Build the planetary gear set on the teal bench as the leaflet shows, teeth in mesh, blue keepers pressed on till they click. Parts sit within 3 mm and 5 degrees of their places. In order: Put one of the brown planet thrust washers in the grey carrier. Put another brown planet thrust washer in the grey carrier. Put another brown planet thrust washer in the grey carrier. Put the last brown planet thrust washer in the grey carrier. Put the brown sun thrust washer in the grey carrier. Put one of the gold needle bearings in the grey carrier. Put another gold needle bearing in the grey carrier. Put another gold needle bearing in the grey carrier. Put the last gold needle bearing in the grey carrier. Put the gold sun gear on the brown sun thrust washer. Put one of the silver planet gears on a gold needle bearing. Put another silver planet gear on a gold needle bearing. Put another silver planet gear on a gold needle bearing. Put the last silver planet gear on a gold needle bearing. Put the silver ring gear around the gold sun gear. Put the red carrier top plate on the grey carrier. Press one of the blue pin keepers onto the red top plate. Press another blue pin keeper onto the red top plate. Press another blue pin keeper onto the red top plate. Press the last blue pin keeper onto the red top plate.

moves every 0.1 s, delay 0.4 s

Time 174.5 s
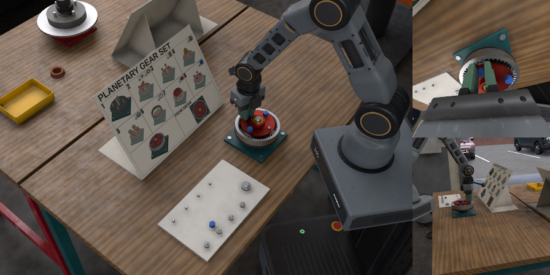C549 R535774515500600500581500559016e577656490

R500497499
hold
hold
R500498499500500500510
R500500499500500500506
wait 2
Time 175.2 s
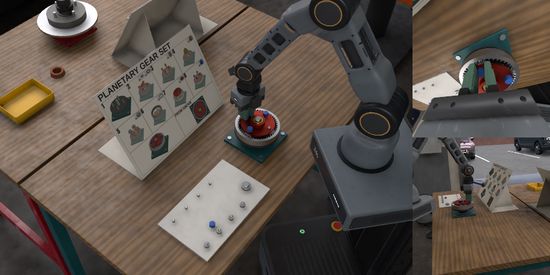C549 R535774515500600500581500559016e577655489

hold
hold
R500500501
hold
hold
hold
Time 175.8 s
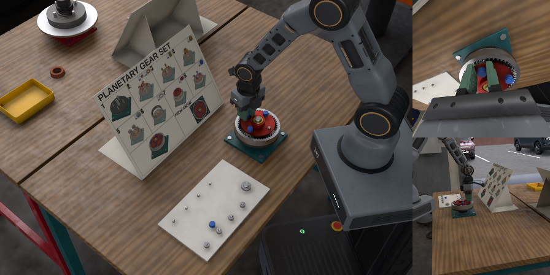C549 R535774514500600500581500559022e577655489

R499488499
R498479496500500500503
R492482483
R484493469
R477502459
R476507454
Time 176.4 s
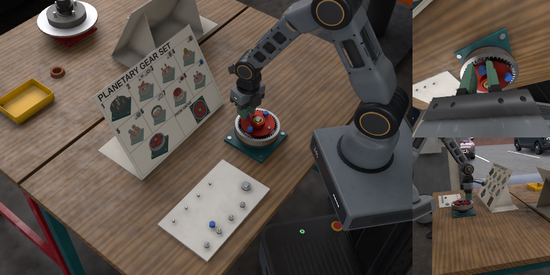C549 R535770514500600500581500559022e578655489

R475509452
R475510452
R477511452
R479510451
R481510450
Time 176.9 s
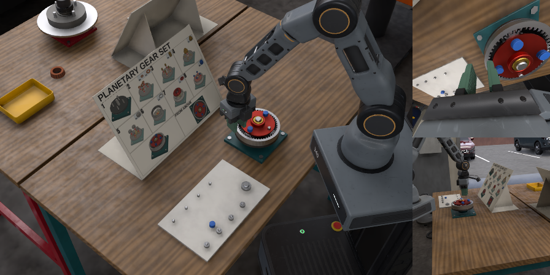C549 R525769495500600500581500559025e576653480

R482510450
R484511449
R487511448
R489510447500500501500
R490510448
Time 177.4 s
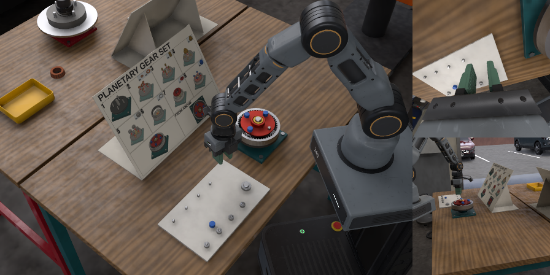C549 R514774469500600500581500559025e567658469

R490511449
R491511451
R494511463
R496511477
R497508490
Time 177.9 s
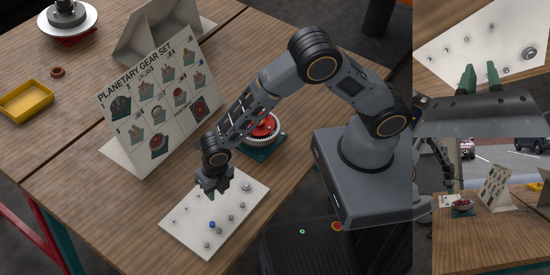C549 R508780441500600501581500559025e561665454

hold
R500500500
hold
hold
hold
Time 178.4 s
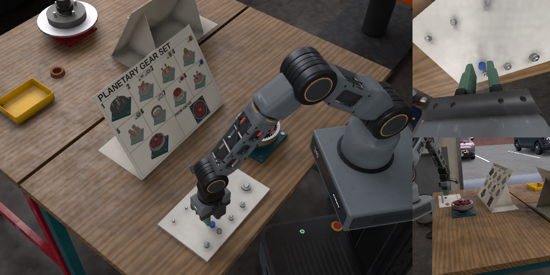C549 R506785427500600500581500559025e558671445

R502506499
R503512498
R503515498
R501514499
R500509500
hold
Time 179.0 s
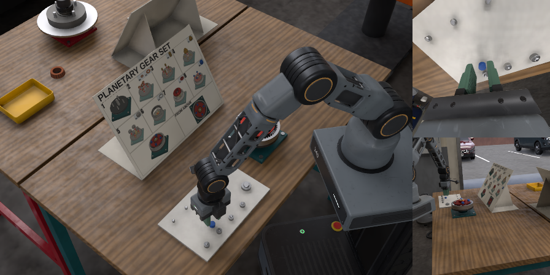C549 R506785427499600500581500559025e558672445

hold
R500499500500500500483
hold
hold
hold
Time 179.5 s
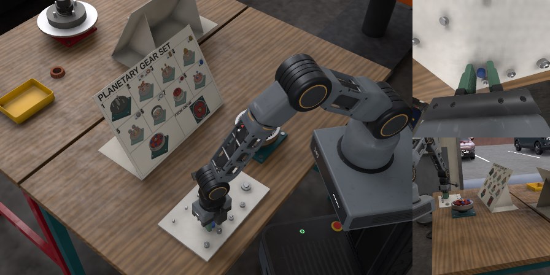C549 R507791426500600500581500559025e556675444

hold
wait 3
R500488501
R502476503500498500500
R508474512500485500500
R515479523500471500500
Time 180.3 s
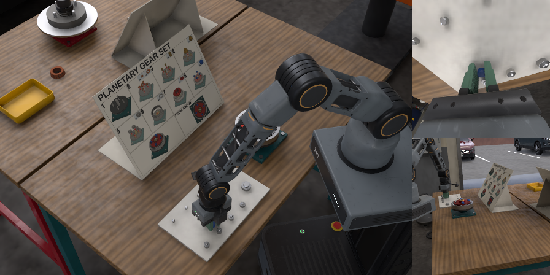C549 R507791426500600500581500559016e556675444

R520485531500461499500
R523489535500456499500
R524491536500455499500
R524491537501454500500
R524491537501454500500
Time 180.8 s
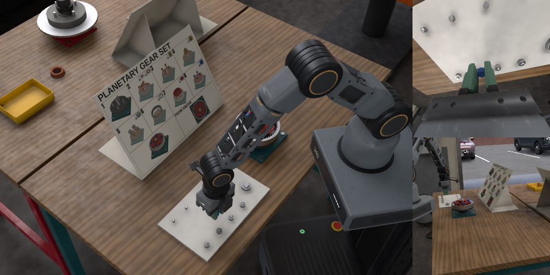C549 R510781431499600500566501575016e561666448

R524492537500454500500
R524492537500454499500
R524491537501454499500
R524491536501454500500
R524491536500454500500
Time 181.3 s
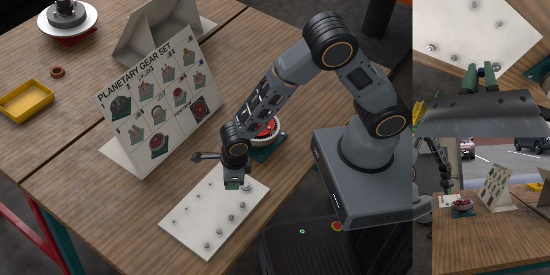C549 R523776451499600500488500599016e570657459

R524491537500453500500
R524491537501454500500
R524491537501454500500
R524491537501454499500
R524491538501454499500
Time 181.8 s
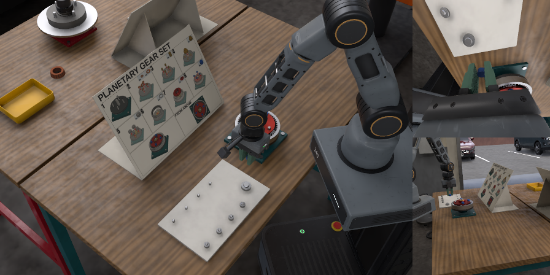C549 R535771471499600499417500556016e580650468

R523492536500456500500
R518498528500465500500
R512503518501476499500
R505503509501488499500
R501501503
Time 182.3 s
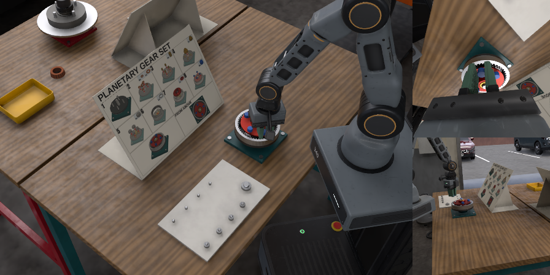C549 R548767491500600499403499475016e591646475

hold
hold
hold
R499506500
R499513500
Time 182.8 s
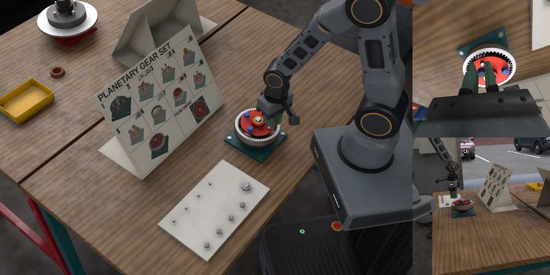C549 R553767499500600500420500441016e593645479

R499514500
R499511500
R500509500
R500508500
R500508500
R500509500
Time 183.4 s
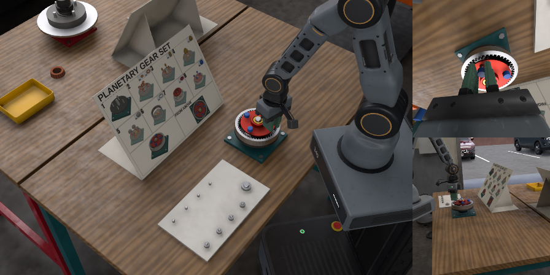C549 R553771499500600500419500441016e589647480

hold
R500509500
hold
hold
R500503500
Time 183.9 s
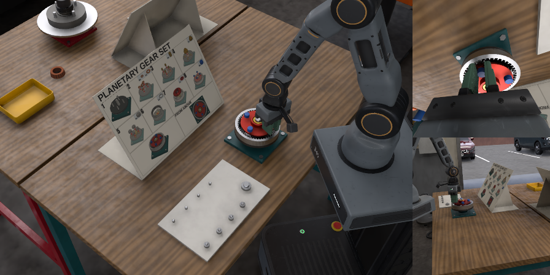C549 R553774499500600500419500441016e586649482

R500498500
R500497500
hold
hold
R500499500500500500510
R500500500500500500506
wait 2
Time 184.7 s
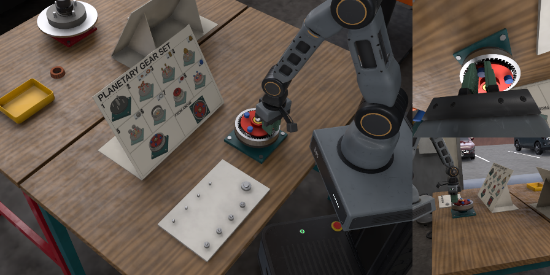C549 R553774499500600500419500441016e586649482

hold
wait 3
R500488500
R500475500500500500528
R500461500
R500455500
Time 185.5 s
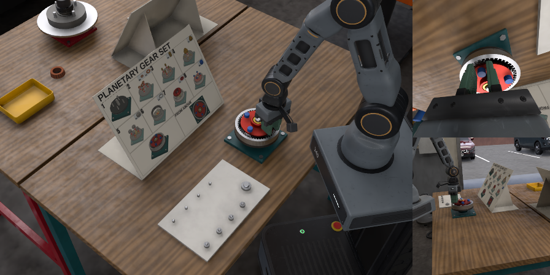C549 R553774499500600500419500441022e586649482

R500461500
R500472500
R499485501
hold
R500500500
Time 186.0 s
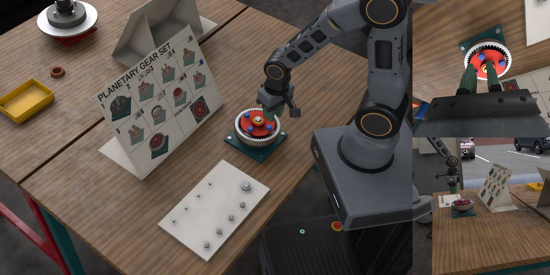C549 R553757499500600500420500441026e600643475

hold
hold
hold
hold
hold
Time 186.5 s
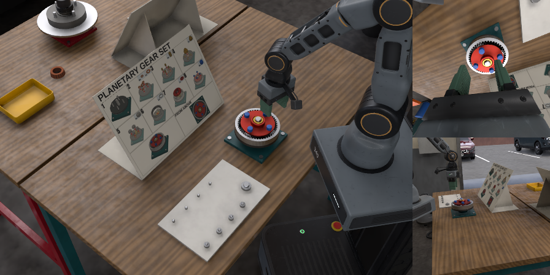C549 R553751499500600500420500441050e606642472

hold
hold
hold
hold
hold
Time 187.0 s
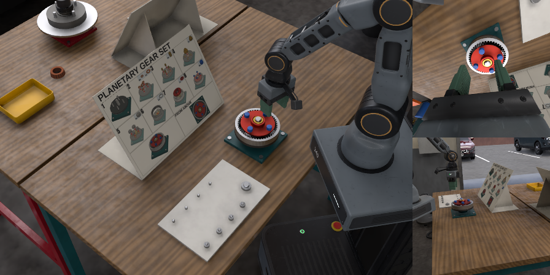C549 R553751499500600499420500441050e606642472

done
